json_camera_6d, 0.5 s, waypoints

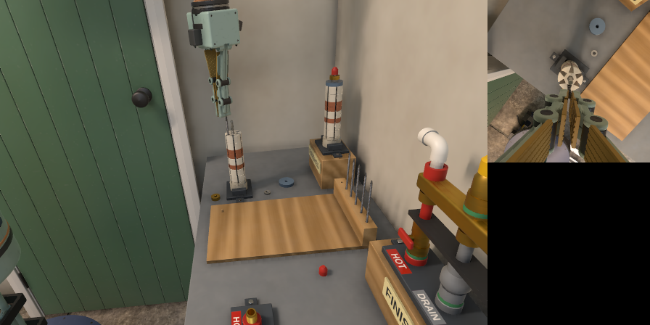R -57 -148 849, 8 88 46, 54 35 -77, 3. Base. Camera 534, -9 -88 -46
{"arm": {"position": [-0.057, -0.148, 0.849], "rotation": [0.838, -0.312, 0.448, 0.540, 0.346, -0.767], "gripper": 0.003}, "base": [0.000, 0.000, 0.000]}

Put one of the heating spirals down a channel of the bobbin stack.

{"arm": {"position": [-0.053, -0.099, 0.874], "rotation": [0.837, -0.318, 0.445, 0.539, 0.345, -0.768], "gripper": 0.000}, "base": [0.000, 0.000, 0.000]}
